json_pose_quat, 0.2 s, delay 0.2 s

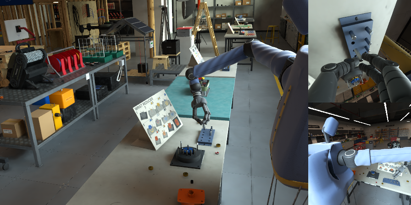R 558 -621 96, -30 57 -76, -91 8 41, 0, tips 0 -12 177, 15 14 179, -15 8 177. Base. Camera 282 1134 871, 31 -89 -33, -95 -31 -5
{"arm": {"position": [0.558, -0.621, 0.096], "rotation": [0.070, -0.591, 0.730, 0.337], "gripper": 0.000, "thumb": [0.000, -0.012, 0.177], "index": [0.015, 0.014, 0.179], "middle": [-0.015, 0.008, 0.177]}, "base": [0.000, 0.000, 0.000]}

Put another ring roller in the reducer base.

{"arm": {"position": [0.557, -0.621, 0.098], "rotation": [0.069, -0.591, 0.729, 0.338], "thumb": [0.000, -0.007, 0.175], "index": [0.015, 0.007, 0.176]}}
